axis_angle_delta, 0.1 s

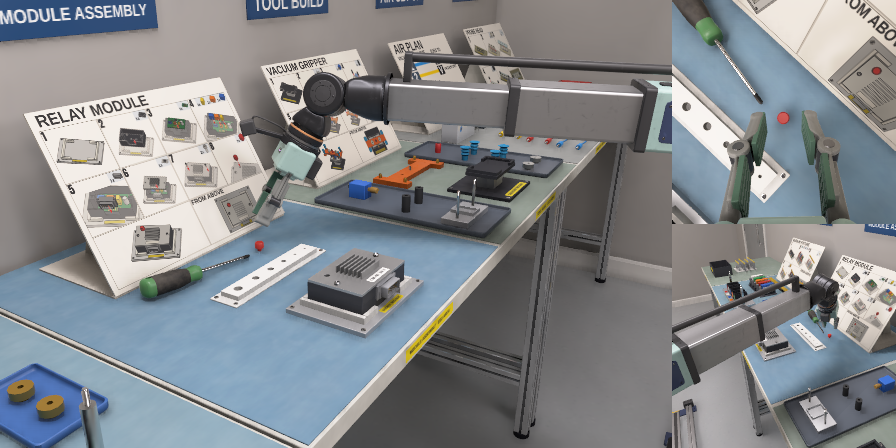R 408 -825 72, 36 -36 -86, -71 -71 0, 34. Camera 1189 -180 446, -78 -50 -37, -53 85 -1

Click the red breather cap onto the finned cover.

position: 0.1 0.0 -0.2; rotation: -0.65 0.48 -0.59 0.1
